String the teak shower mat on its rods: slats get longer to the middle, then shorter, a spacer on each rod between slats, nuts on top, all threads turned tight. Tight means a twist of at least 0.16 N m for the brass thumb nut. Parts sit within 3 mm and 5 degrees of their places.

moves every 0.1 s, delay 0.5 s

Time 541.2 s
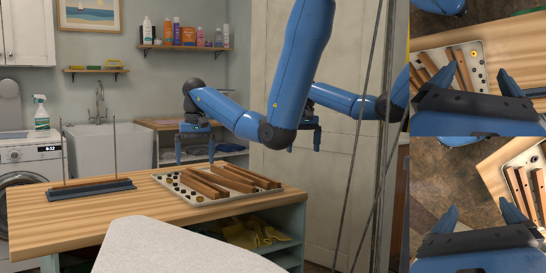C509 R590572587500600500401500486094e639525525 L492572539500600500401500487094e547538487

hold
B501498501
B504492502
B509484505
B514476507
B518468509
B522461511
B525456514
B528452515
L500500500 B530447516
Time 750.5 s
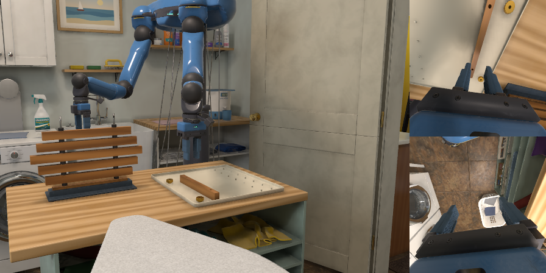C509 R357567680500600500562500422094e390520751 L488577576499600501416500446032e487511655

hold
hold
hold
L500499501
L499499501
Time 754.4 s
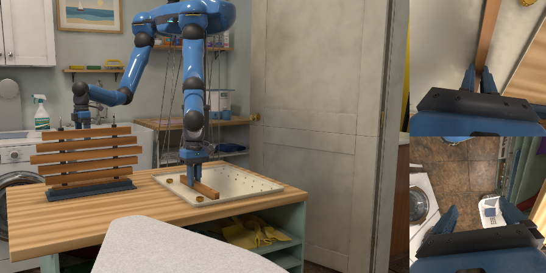C509 R356576680500600500562500422094e390529751 L490600575500600500413500450017e487515651

L491479498500486500500
L489481498500483500500
L489482498501482500500
L489483498501481500500
L488483498500481500500
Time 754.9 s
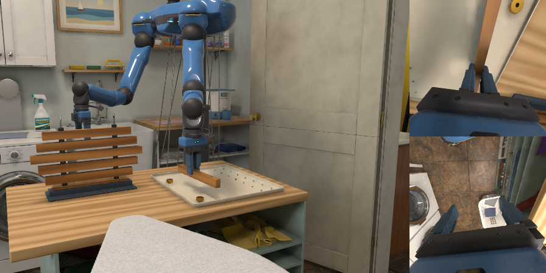C509 R357575680500600500562500422094e390529751 L489588575500600499417499444017e487519655

L488484498500482500500
L489485498500482500500
L488486497500481500500
L488487498500481500500
L488487498500482500500
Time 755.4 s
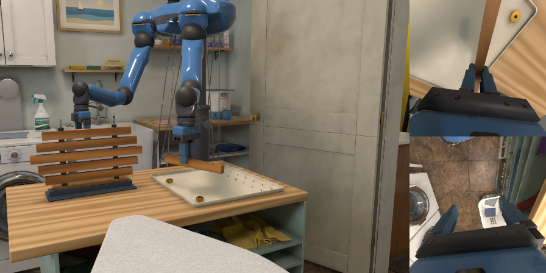C509 R357576680500600500562500422094e390529751 L483578574500600500440500420017e484518654

L489487498500482500500
L489487498500481500500
L488486498500481500500
L488486498500482500500
L489487497500482500500
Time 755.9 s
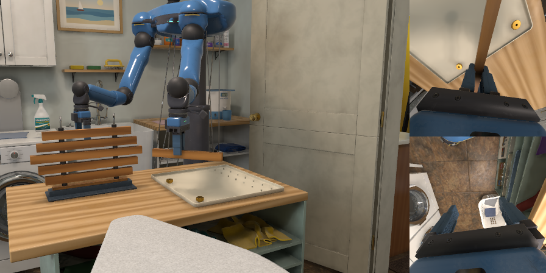C509 R357576680500600500562500422094e390529751 L476571572500600500472500404017e481517652

L488487497500481500500
L488486498500481500500
L489486498500482500500
L489486497500482500500
L488485497500481500500
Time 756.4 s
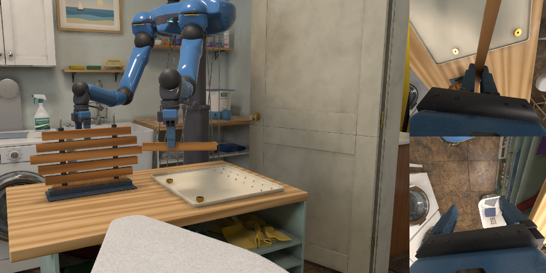C509 R357576680500600500562500422094e390529751 L470563571500600500508500400017e478514650

L488486498500481500500
L488486497500482500500
L488485497500482500500
L488485497500481500500
L488485497500481501500
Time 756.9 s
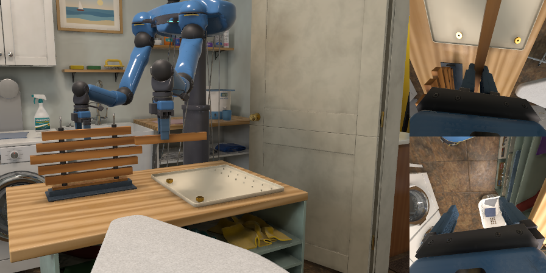C509 R357576680500600500562500422094e390529751 L463556569500600500543500410017e475511648

L488484497500482501500
L488484497500482500500
L488484497500481500500
L488485497500481500500
L488484497500482500500
